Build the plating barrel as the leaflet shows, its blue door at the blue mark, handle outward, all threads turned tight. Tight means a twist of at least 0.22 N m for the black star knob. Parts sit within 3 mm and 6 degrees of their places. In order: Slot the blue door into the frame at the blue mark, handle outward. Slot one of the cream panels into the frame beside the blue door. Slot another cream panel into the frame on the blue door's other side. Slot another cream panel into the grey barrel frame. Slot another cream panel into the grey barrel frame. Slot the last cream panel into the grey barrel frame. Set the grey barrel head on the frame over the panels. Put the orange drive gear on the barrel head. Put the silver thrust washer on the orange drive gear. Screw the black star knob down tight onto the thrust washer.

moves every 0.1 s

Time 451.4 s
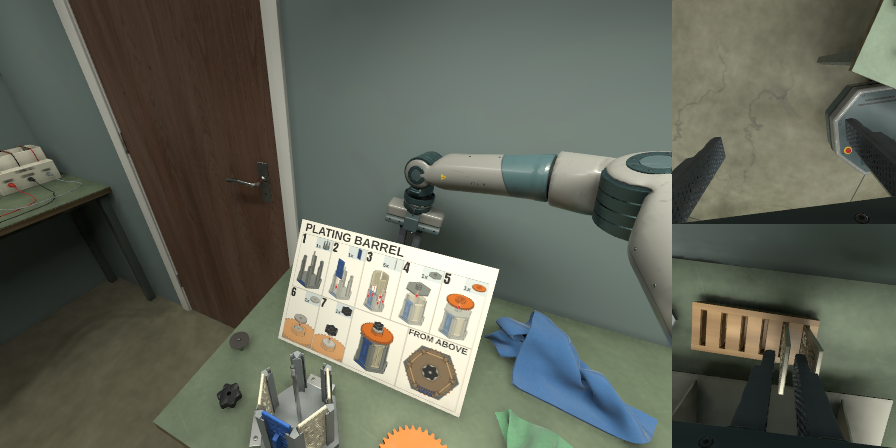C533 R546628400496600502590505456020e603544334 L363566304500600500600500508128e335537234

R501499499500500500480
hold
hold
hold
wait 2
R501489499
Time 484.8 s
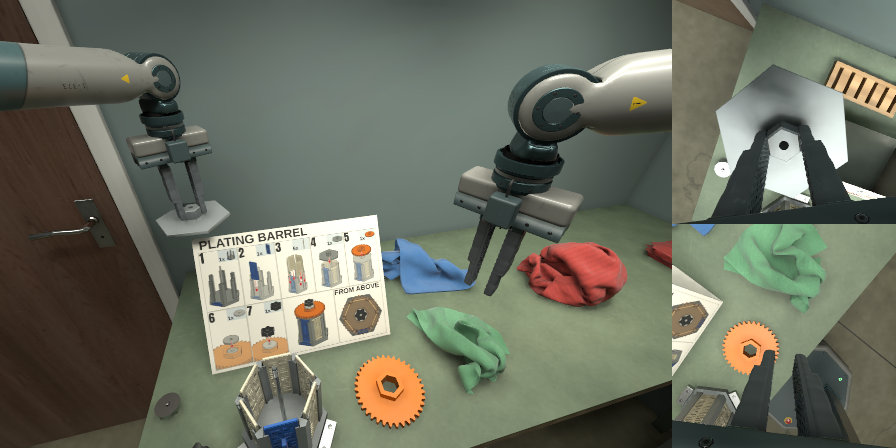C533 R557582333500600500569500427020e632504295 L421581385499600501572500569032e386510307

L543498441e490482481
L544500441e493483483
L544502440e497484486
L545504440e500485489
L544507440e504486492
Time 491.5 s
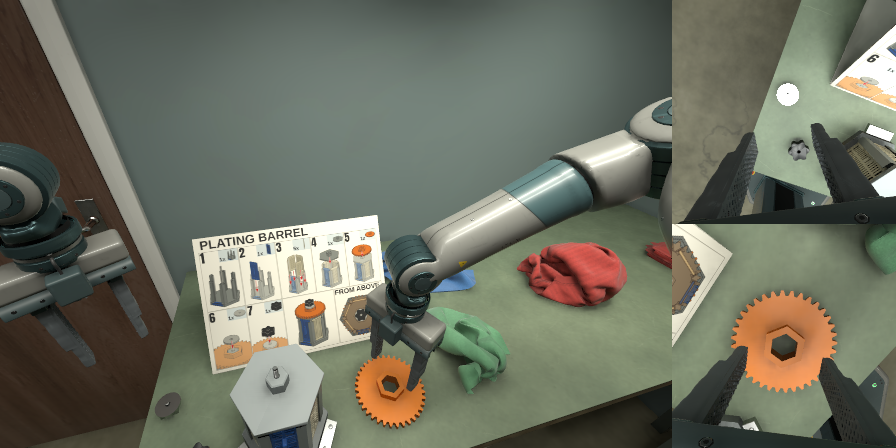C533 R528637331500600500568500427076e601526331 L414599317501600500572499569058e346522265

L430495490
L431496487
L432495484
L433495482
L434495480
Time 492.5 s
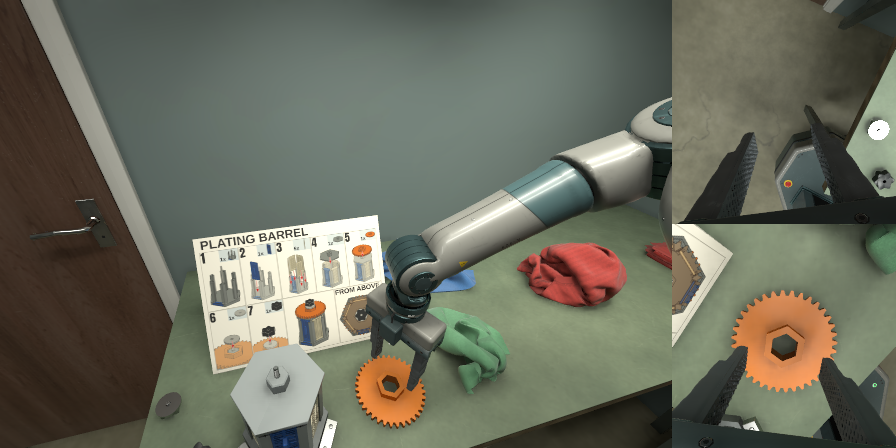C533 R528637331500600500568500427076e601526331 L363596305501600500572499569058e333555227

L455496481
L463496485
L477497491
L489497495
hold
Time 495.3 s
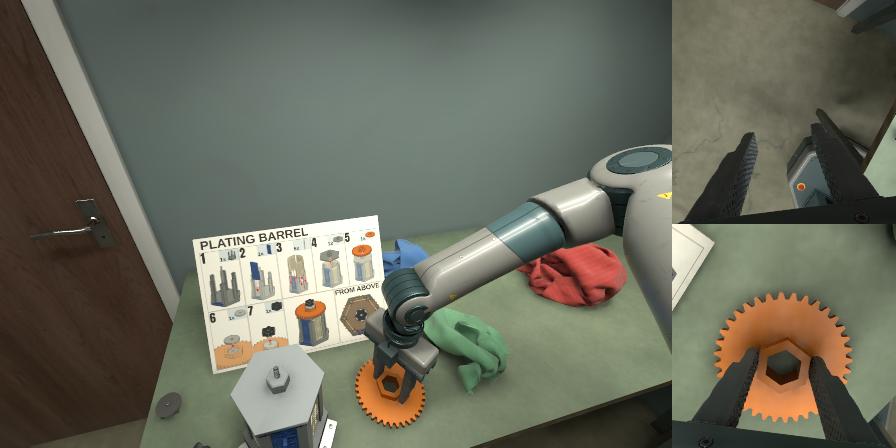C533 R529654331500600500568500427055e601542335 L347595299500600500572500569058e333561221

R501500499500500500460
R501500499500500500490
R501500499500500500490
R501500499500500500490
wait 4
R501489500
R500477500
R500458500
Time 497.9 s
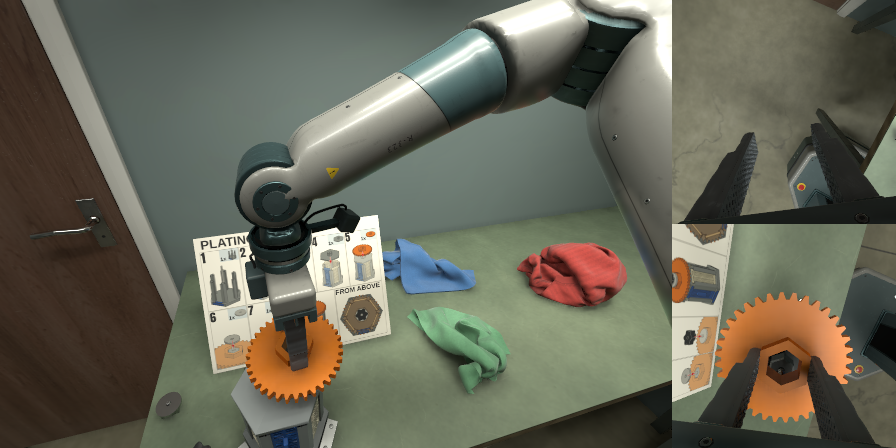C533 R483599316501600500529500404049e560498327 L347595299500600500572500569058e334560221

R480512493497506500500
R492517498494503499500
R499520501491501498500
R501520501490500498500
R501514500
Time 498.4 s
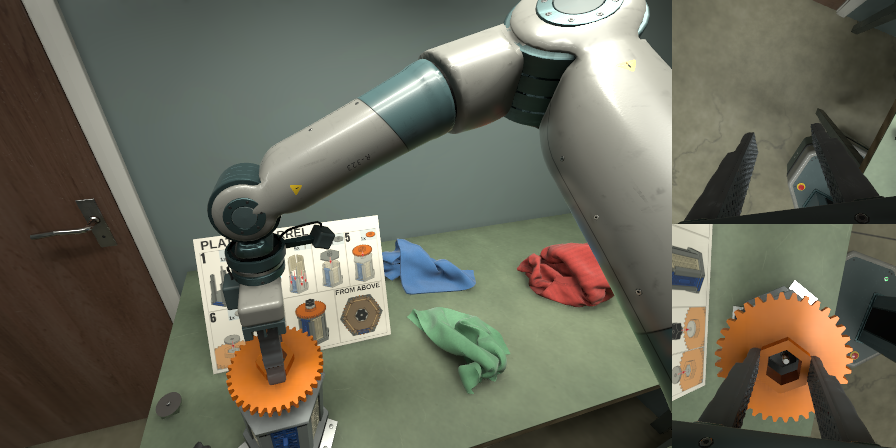C533 R477605315502600493524493403049e553505331 L347595299500600500572500569058e334560221

R501507500
hold
hold
R501499499
hold
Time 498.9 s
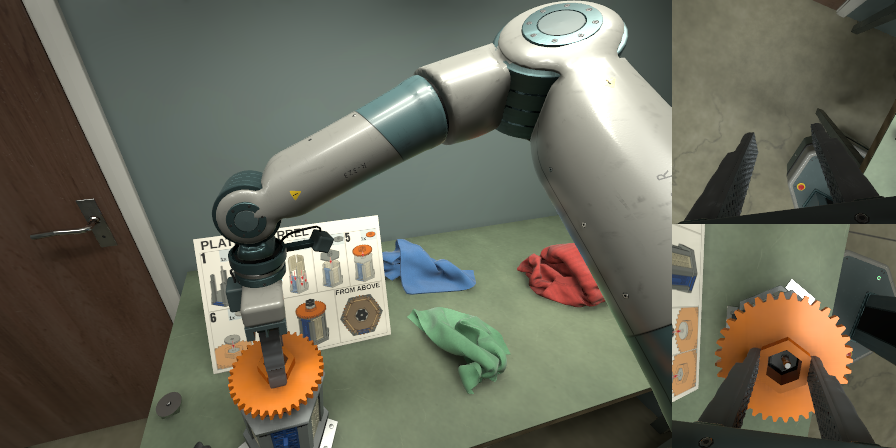C533 R477608315503599488524488404049e553507332 L347595299500600500572500569058e334560221

R501500499
R501502498
R502503498
R502504498
R502503499
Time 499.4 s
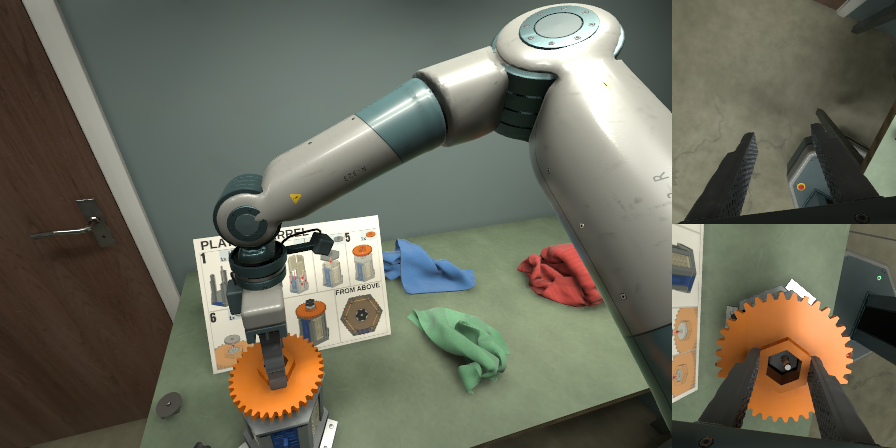C533 R477609315503599488524488404049e553508332 L347595299500600500572500569058e334560221

R502502498
R501500497
R502499496
R501499496501500500500
R502500497504500501500
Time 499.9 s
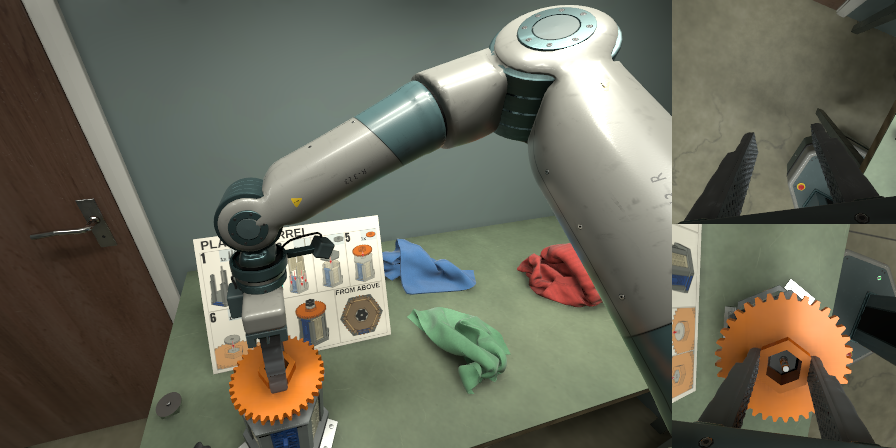C533 R477610314503599489524488404049e553508332 L347595299500600500572500569058e334560221

R501502498507500502500
R501503499510500503500
R501505499509500502500
R501508499
R501510499e492500499
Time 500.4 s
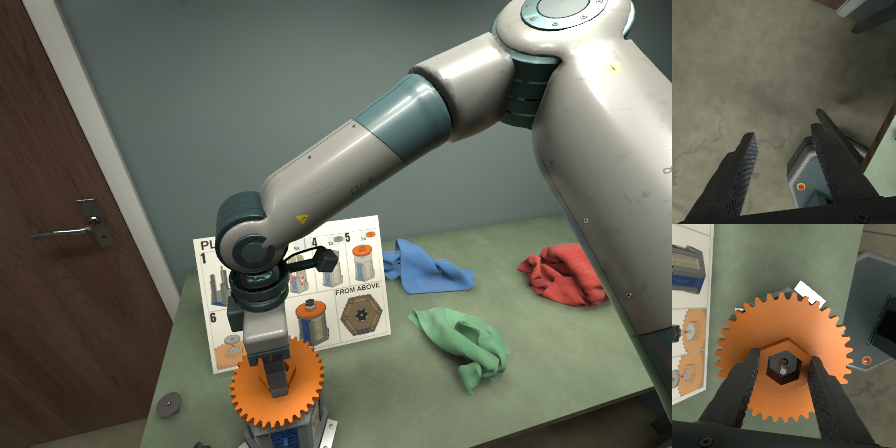C533 R477612314500600499524499403049e551504330 L347595299500600500572500569058e334560221

R501512500
R502510500
hold
hold
hold
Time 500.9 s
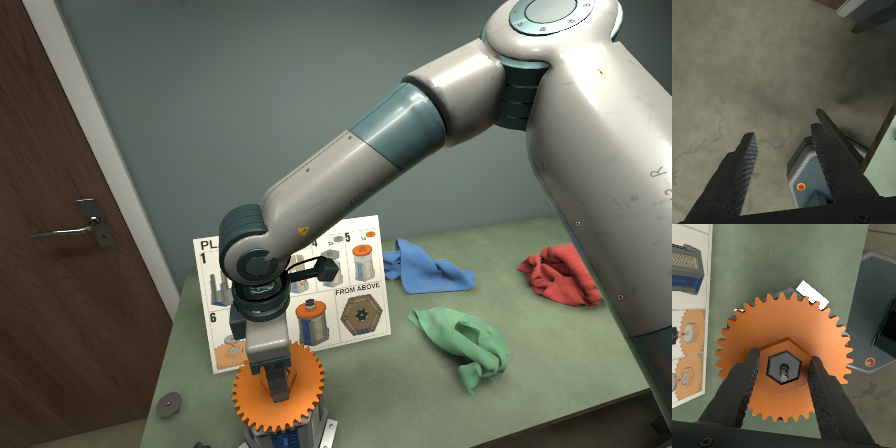C533 R477615314500600500524500403049e549505330 L347595299500600500572500569058e334560221

hold
R501501499500500500527 L509503502500500500512
R501500499 L519508505
R502491499 L533515510
R504480500500499500500 L545521513
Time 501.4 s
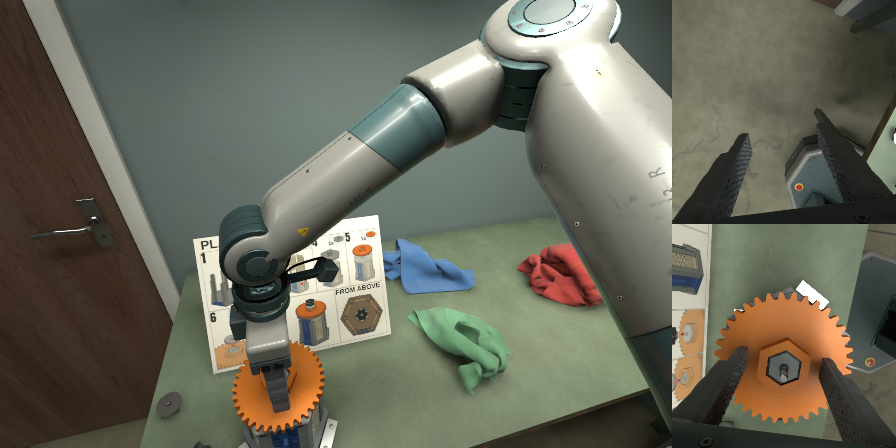C533 R478615314500600500524500403076e549505330 L350597300500600500572500569070e334559223

R513469502500495500500 L553526515
R522464504500491500500 L558528516
R534471507500486500500 L559528517e503476532
R541481509500483500500 L560528518e503476538
R545490511500481500500 L559528518
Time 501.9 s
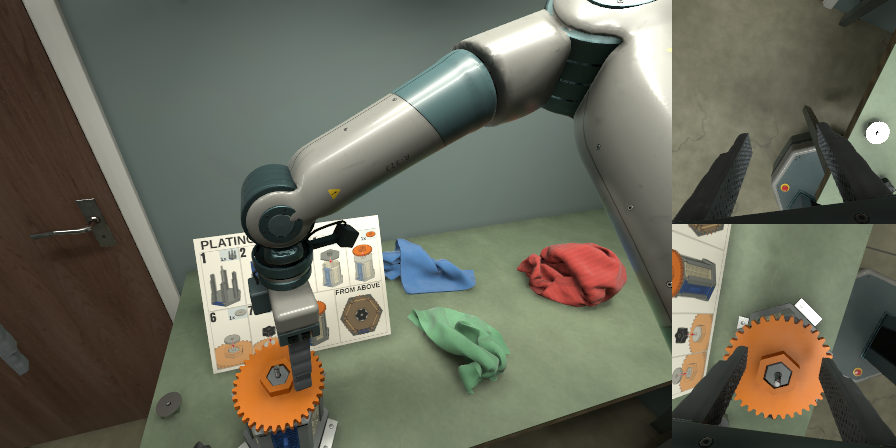C533 R486604316500600500537500407076e563501329 L374609308499600500572501569070e334551234

R546494511500481500500e550507499 L559529518
R546495511500481500500e550508497 L559530518
R547495510500481500500 L559529518
R547494510500481500500 L559529517
R547495510500481499500 L559529517
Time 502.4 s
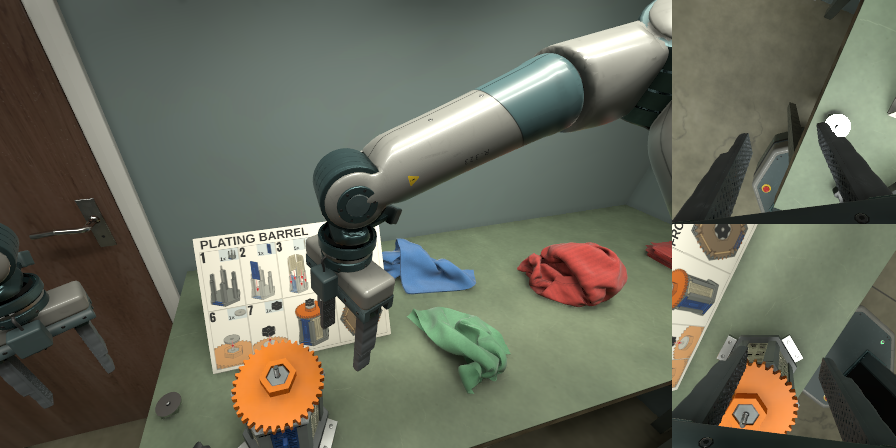C533 R505601321499600500561500420076e585504327 L397621315499600500572501569070e338542256

R547495511500481499500e549513490 L557530517e526489566
R546495511500481499500e548513488 L553531516e528493563
R546495511500481500500e549513485 L539531512
R546495510500481500500 L525527507
R547495510500481499500 L512518502
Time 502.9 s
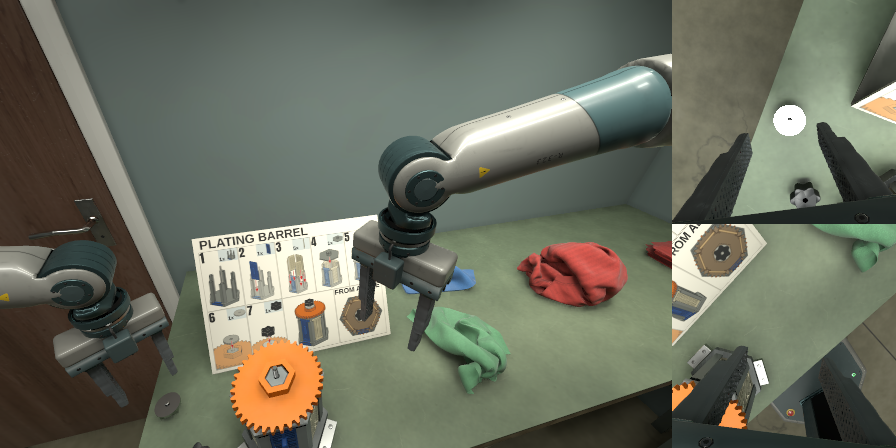C533 R523599326499600500580500440076e605509321 L415634321499600500572501569070e348539278

R546494510500481499500 L504509500
R546494510500481499500
R546495511500480500500e542517478
R547495511500480500500e540516476
R546495511501481500500
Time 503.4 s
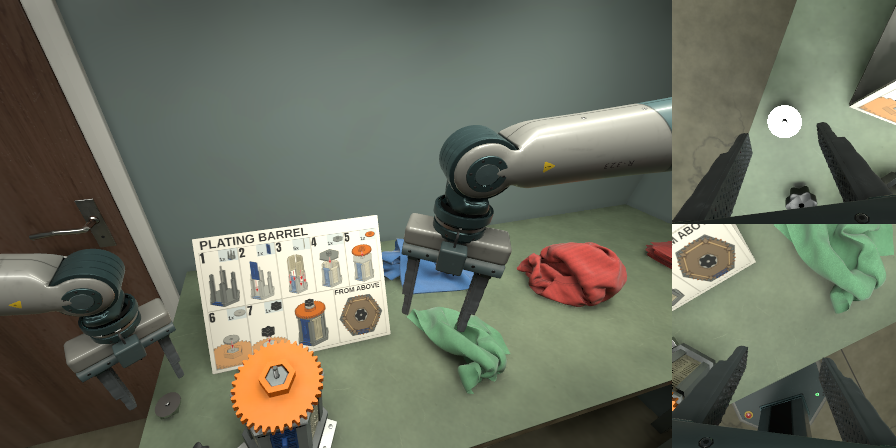C533 R540598330500600499592500461076e624517313 L416637321500600500572500569070e348540280

R540495509501484499500
R531496507500487499500
R519497504500492499500
hold
hold
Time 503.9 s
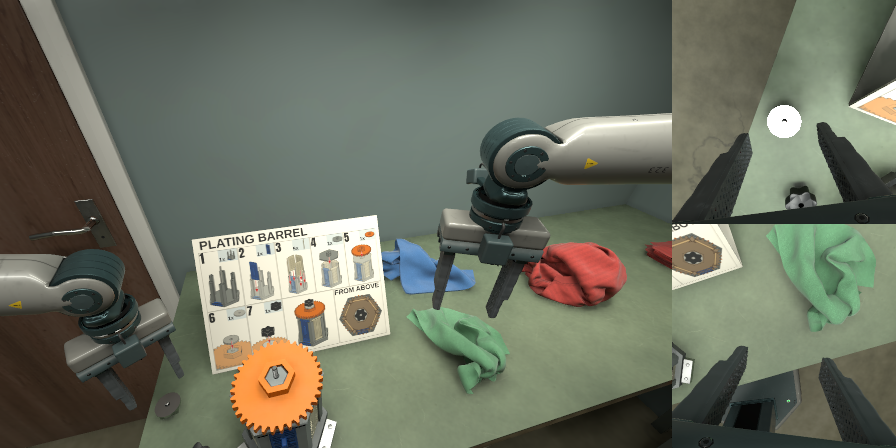C533 R554596334500600500598500481076e634522306 L416637322500600500572500569070e348541280

hold
hold
L501499499
L501501499500500500492
L501508499
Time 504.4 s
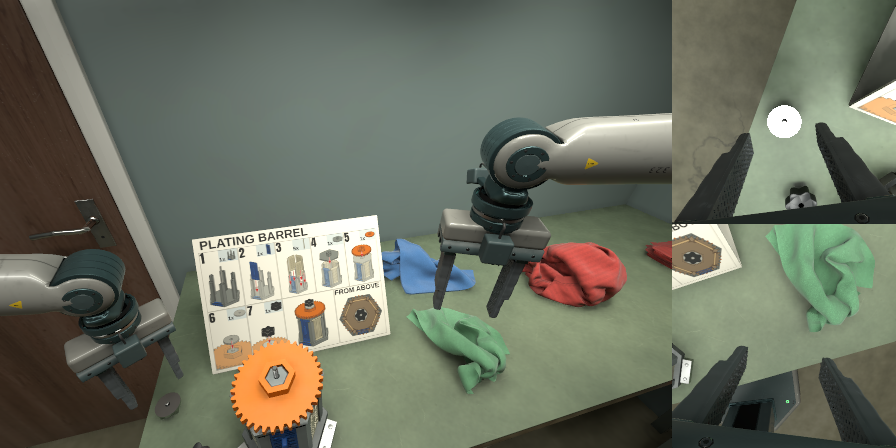C533 R554596334500600500598500481076e634522306 L416637322500600500572500569062e348541280

L500518499
L500528499
L500533499e502528508
L501533499
L501529499
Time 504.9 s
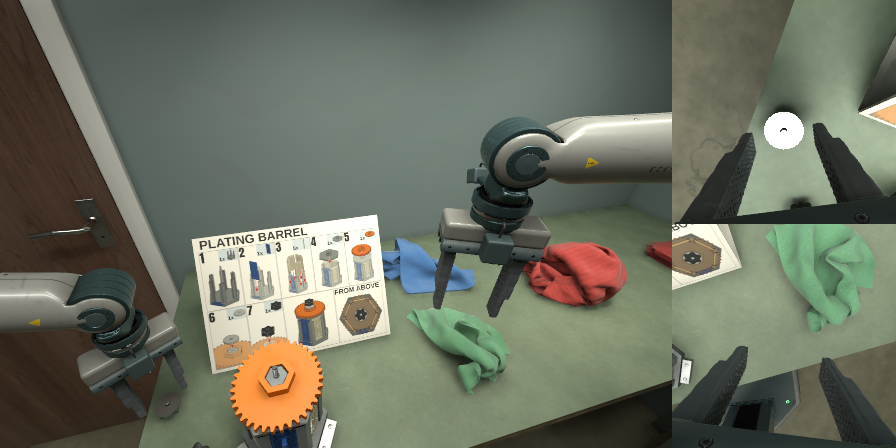C533 R554596334500600500598500481076e634521306 L416647321500600500572501569062e348548282

L501519499
L500511499
R501500498
hold
hold
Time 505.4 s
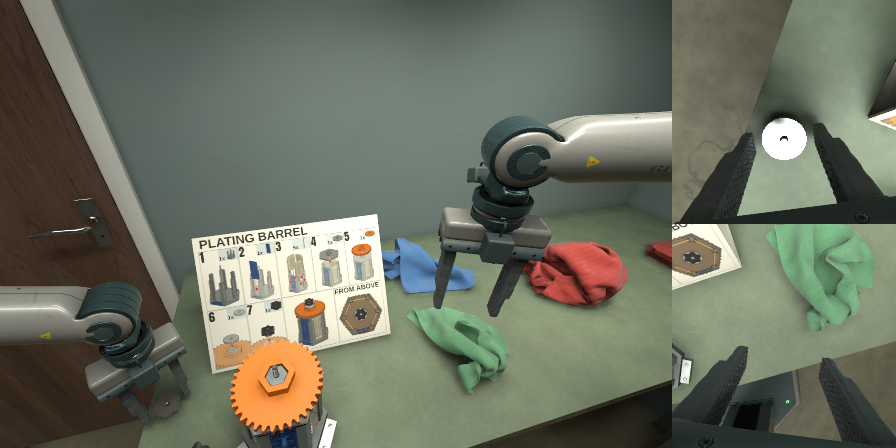C533 R554596334500600500598500481076e634521306 L416652321500600500572500569062e349551283

L501500499500500500460
L501499499500500500460
L501499499500500500460
L500499499500500500490
L500499499500500500490
R500499499 L500499499500500500490
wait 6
L500500499
hold
hold
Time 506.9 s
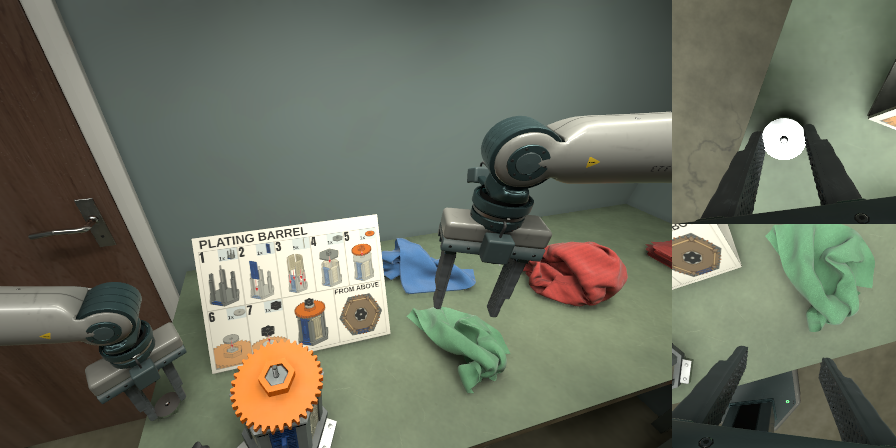C533 R554596334500600500598500481076e634521306 L416652321500600500572500569042e349551283

L500490499
L500479499
L500460500
L502447499
L511439499e503469498
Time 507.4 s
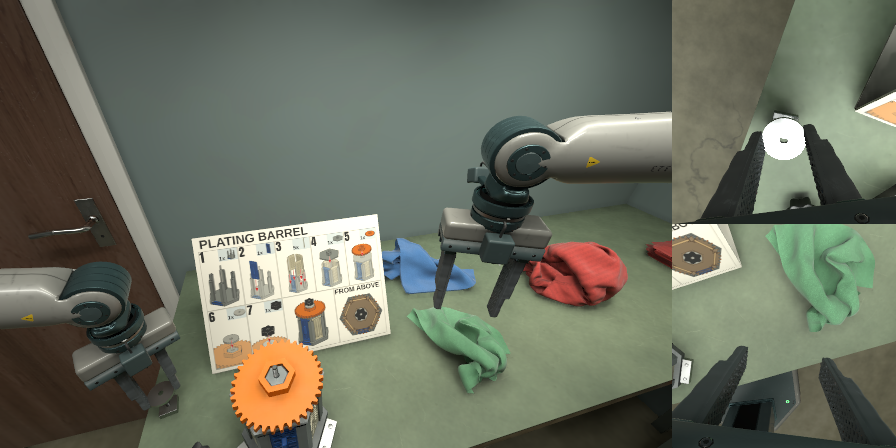C533 R554596334500600500598500481076e634521306 L417640322500600500572500569042e348547281

L523439499e512466510
L536444499e520465522
L546450499e528466531
L552454498e532466534
L554455497e537466535
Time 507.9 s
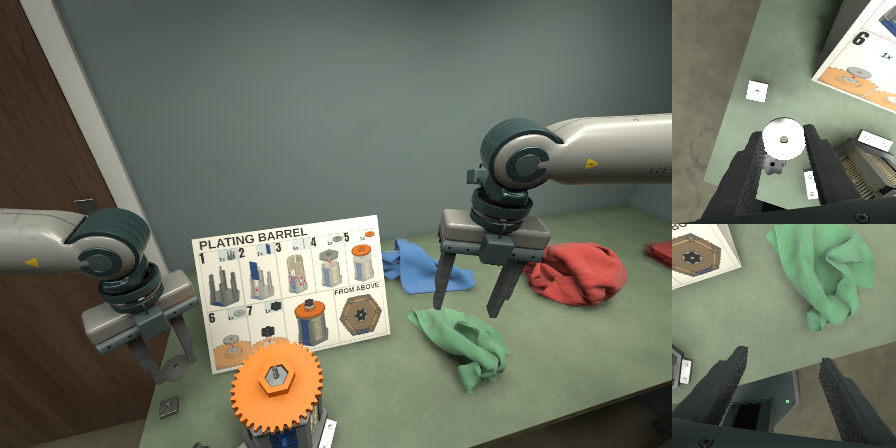C533 R554596334500600500598500481076e634522306 L432619321500600500572500569042e355533288

L554455495e539465532
L553455493e541464529
L553455492e542462525
L553456491
L553456489
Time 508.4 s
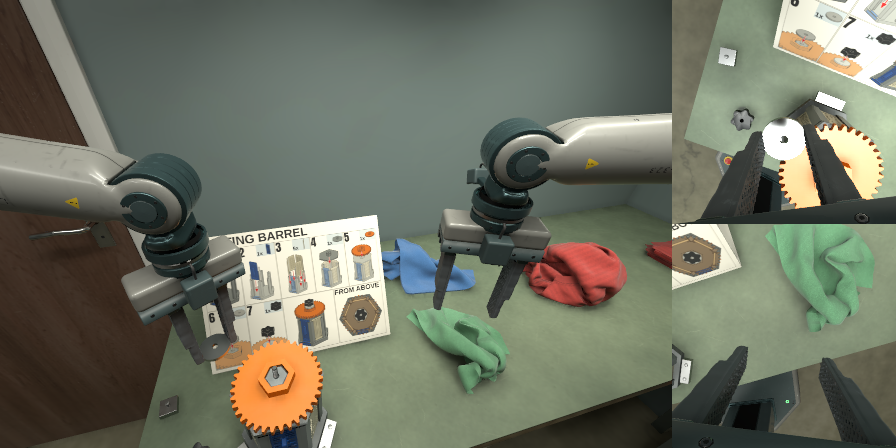C533 R554596334500600500598500481076e634522306 L452602319499600500572500569042e372517300

L552456488
L551456486e545465513
L548460485e544467510
L539476487e536477509
L527494491
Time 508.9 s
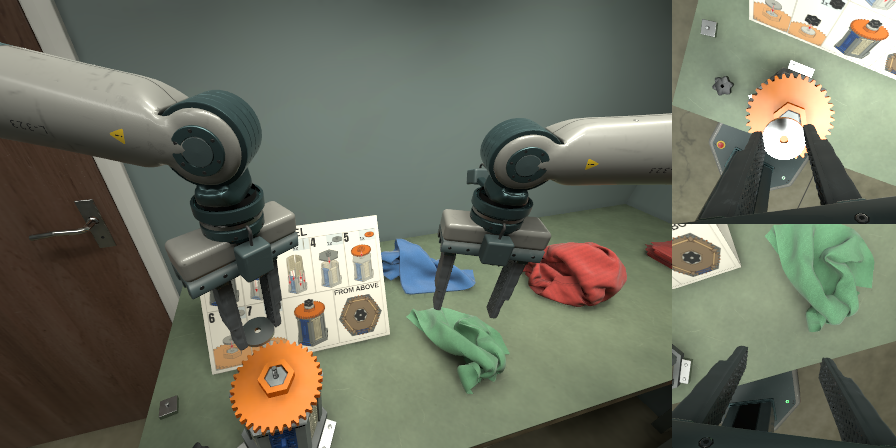C533 R554597334500600500598500481076e633522306 L474586314499600500572500569042e390503305

L513504495
L505505498
hold
hold
L499499498
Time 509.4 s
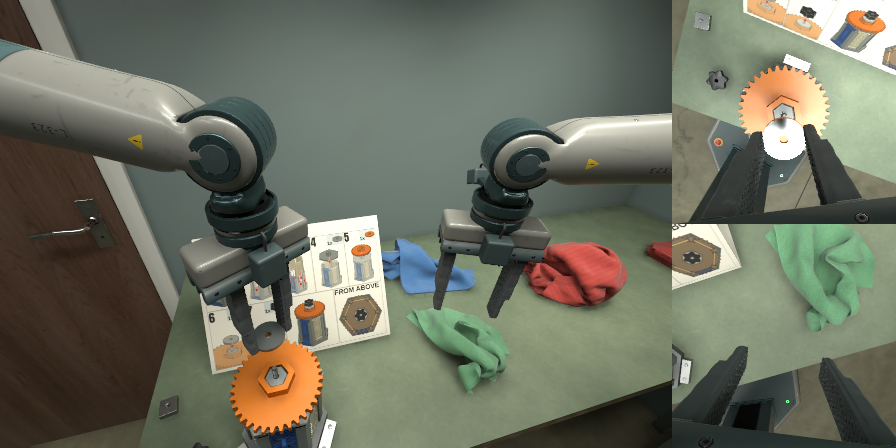C533 R554596334500600500598500481076e634522306 L476587314500600500572500569042e394503307

hold
hold
hold
L498499499
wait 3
L499509499
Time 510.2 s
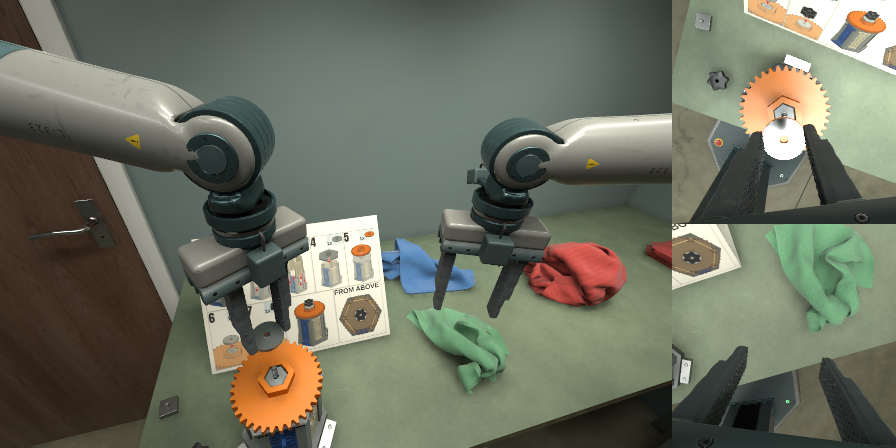C533 R554596334500600500598500481076e633522306 L476587314500600500572500569042e393503307

L499520499
L499533498
L499539499e505520515
L499539498e505520514
L499534498e505518512
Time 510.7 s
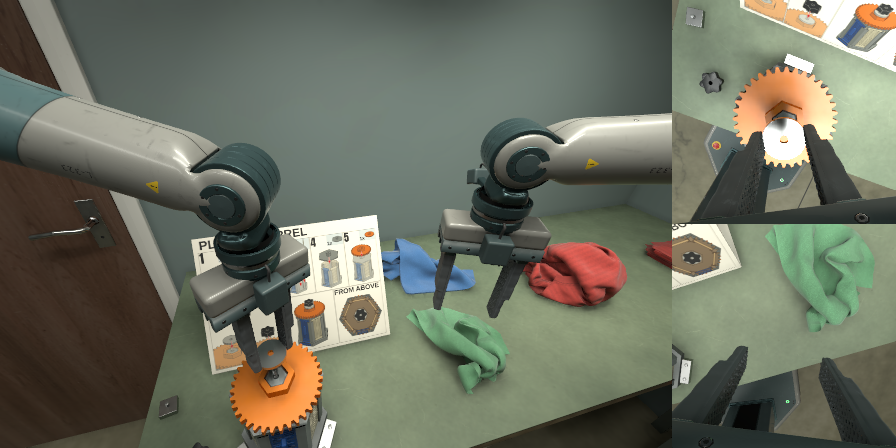C533 R554596334500600500598500481076e633522306 L476600314500600500572501569042e394509312

L500525498e503515510
L500517498e502511507
L500510499
hold
hold
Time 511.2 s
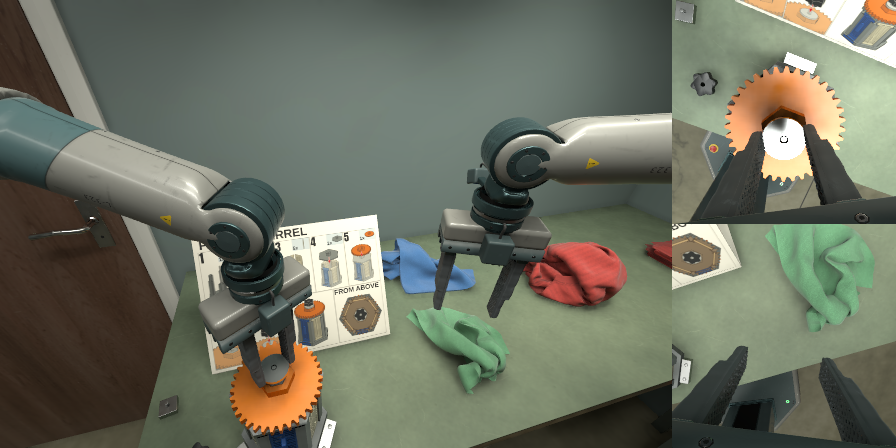C533 R554596334500600500598500481076e633522306 L476607313500600500572500569042e396513314

L499499499
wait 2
L499504499
L499509499
L499512498
L499511499
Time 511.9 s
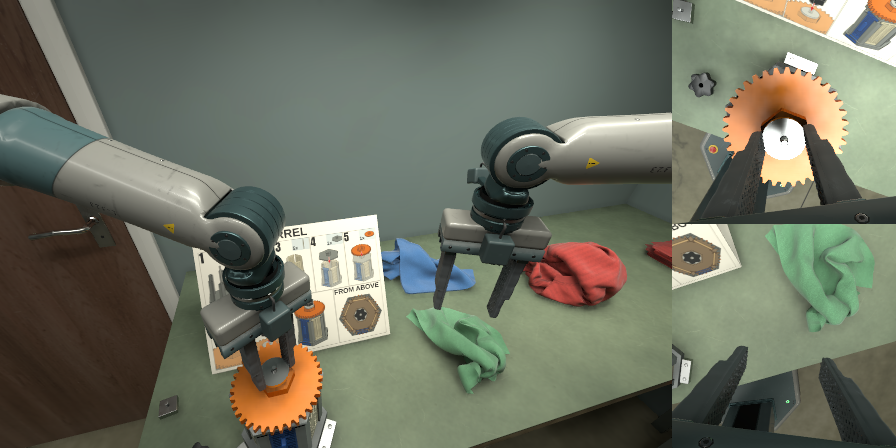C533 R554596334500600500598500481076e633522306 L476610313500600500572500569042e396514315

L499507499
hold
hold
hold
R489500496500496500490 L500500499500500500528
R477500493500492500500e482492515 L499499499
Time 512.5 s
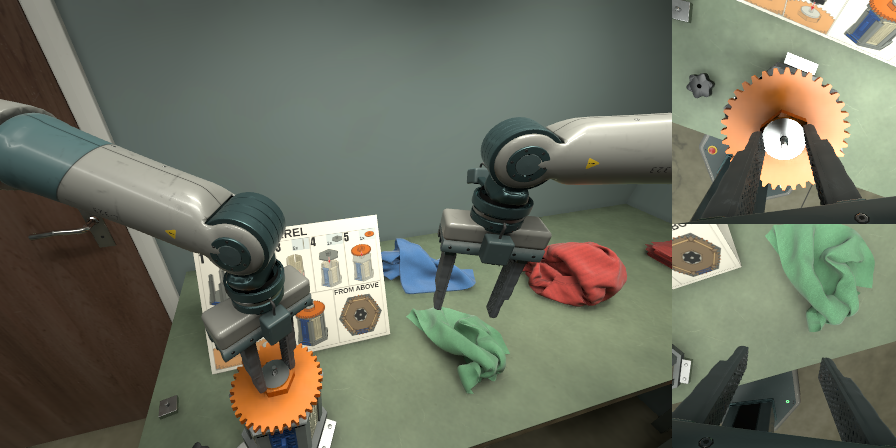C533 R553596334500600500598500481066e633522306 L476611314500600500572500569047e396516316

R458501487500485500500e467487526 L498490499
R445502483500480500500e454485533 L493478500
R435503479500476500500e444486538 L479468502
R431503478500475500500e437487539 L462465504
R430502478500474500500e433488537 L445472506
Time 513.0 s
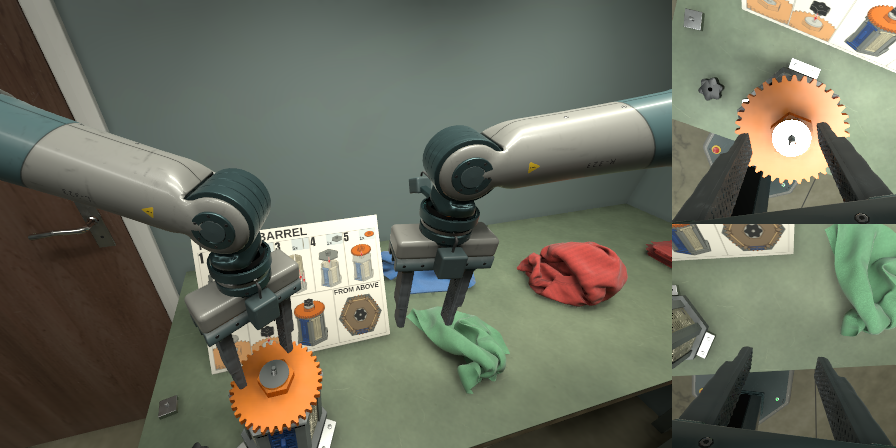C533 R532597327501600500600499508066e615515318 L471603314500600500572500569070e389512310

R430503478500474500500 L434482507
R430503478500474501500 L428490507e434516453
R430504478500475501500 L427494506e436520450
R431503478500475501500 L427495504e442521448
R431503478500475501500 L427495502e446524446
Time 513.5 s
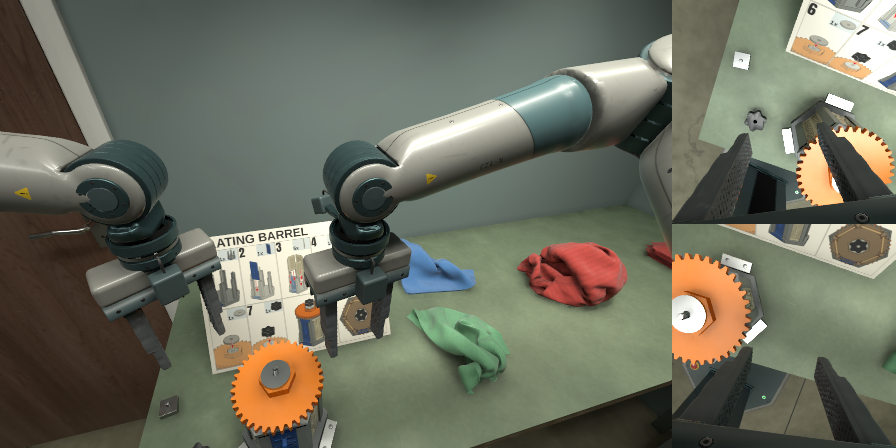C533 R504599319501600500590499544066e585512331 L443598317501600500572500569070e363518290

R432503477500474501500 L427494500e451526445
R432503478500474501500 L427494498e456528444
R432503478500474501500 L428494496e461528443
R432504478500475501500 L428494493e466529443
R433508478500475501500 L429494491e470530444
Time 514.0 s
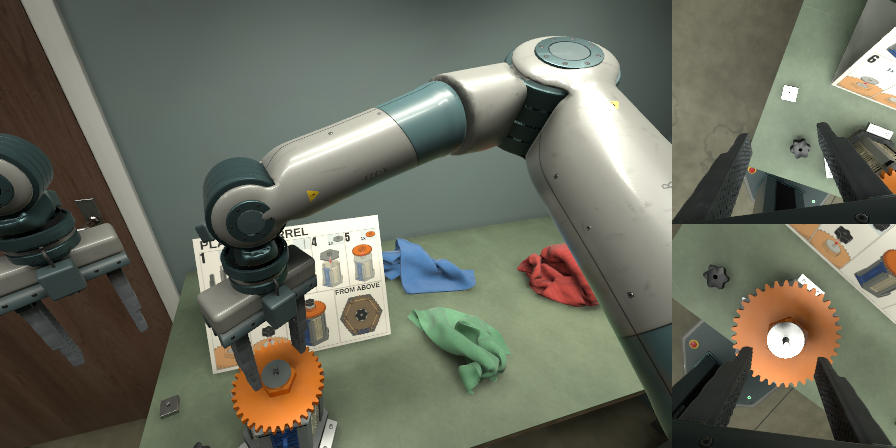C533 R476601310501600500568499573066e554514335 L413596317501600500572499569070e345529266

R434514478500475501500 L429494489e474531445
R437524480500476501500 L429494486e478532446
R442535481500478501500 L430494484e482532448
R451546484500482501500 L434494484
R461556487500485501500 L438494484
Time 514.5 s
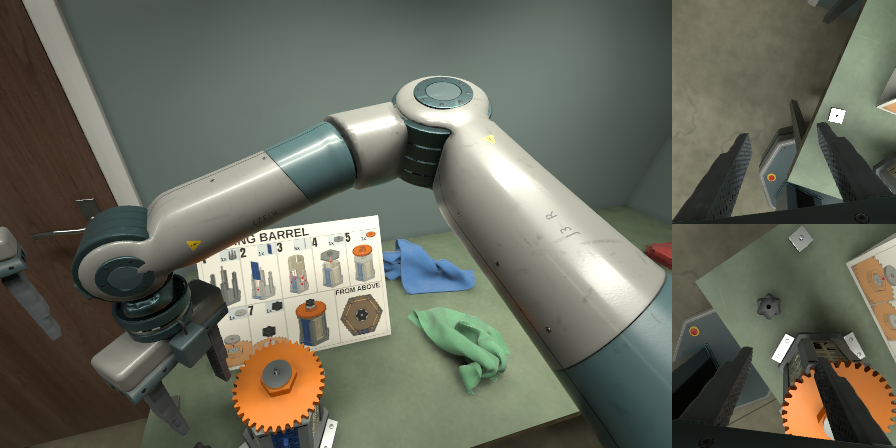C533 R451612302501600500541500591066e527524334 L384595312501600500572499569070e336543243

R471563490500489501500 L442494483
R479565493500491501500 L445494483
R487558495501494501500e477537498 L452495484
R493545497e484528498 L461496487
R498527498e490517498 L476497492
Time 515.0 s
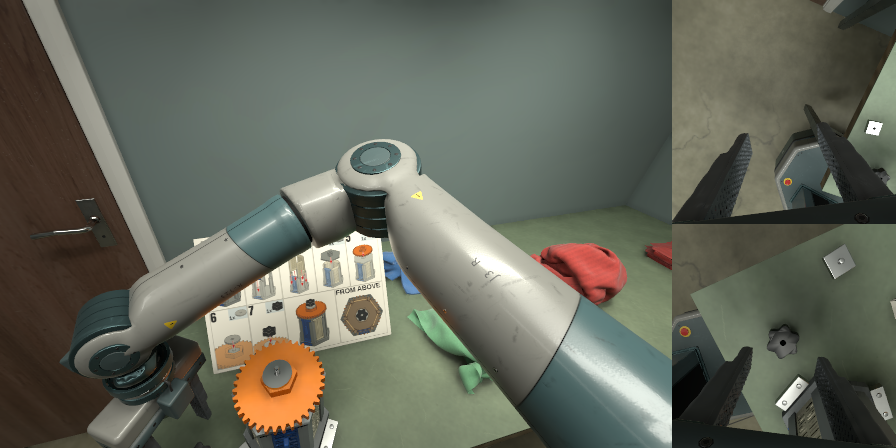C533 R441636300501600500529500596066e514541333 L362593305501600500572499569070e334552230

Re497509500 L488497496
hold
hold
R501499499
hold
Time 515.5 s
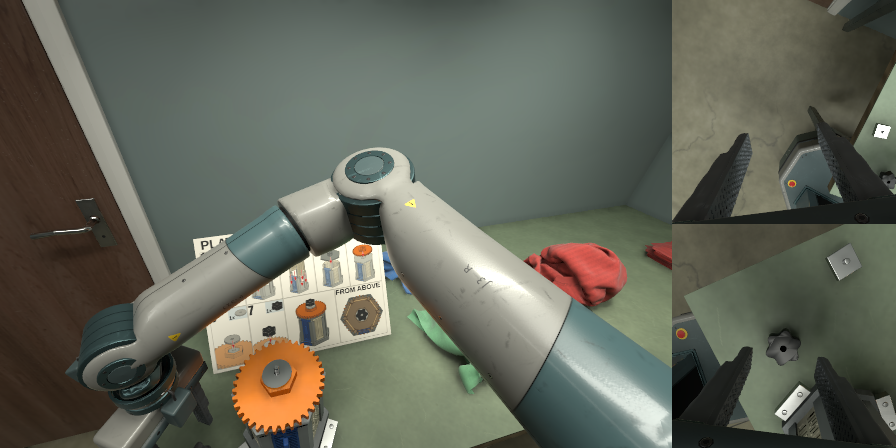C533 R441639300500600500529500596066e513543333 L359593305500600500572500569070e334553229

hold
hold
L503498499
L504498499
hold
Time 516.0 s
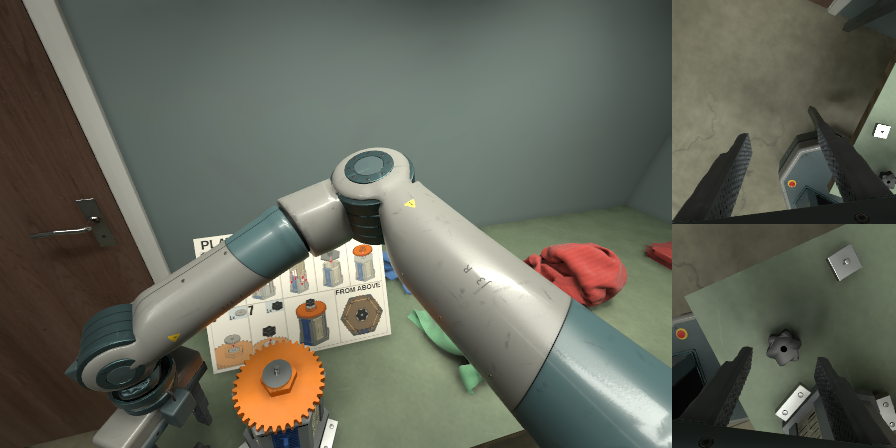C533 R441639299500600500529500596066e513543333 L359593305500600500572500569070e334553229

hold
hold
R501508499500500500489
R501518499
R501529499
R501534499
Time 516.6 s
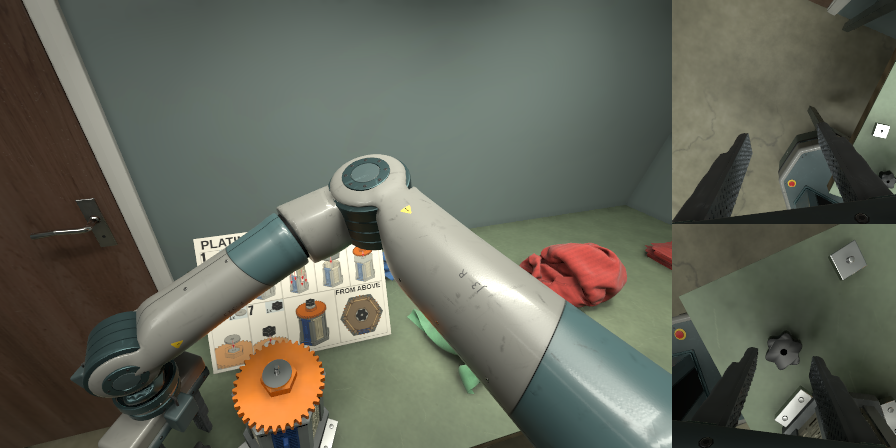C533 R441644300500600500529500596055e513546333 L359592305500600500572500569070e334553229

R500533499
R501529499
R501519499
R501511499
hold
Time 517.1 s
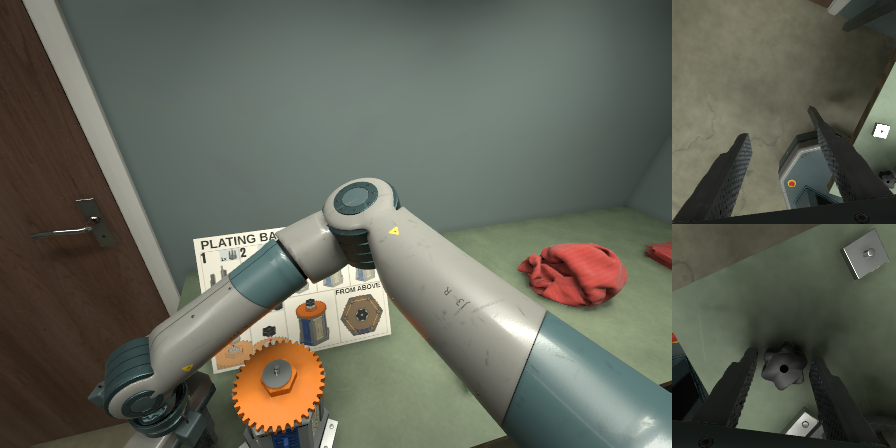C533 R441655299500600500529500596055e511553333 L359592305500600500572500569070e334553229

hold
R501500499
R501500499500500500460
R501500499500500500460
R501499500500500500460
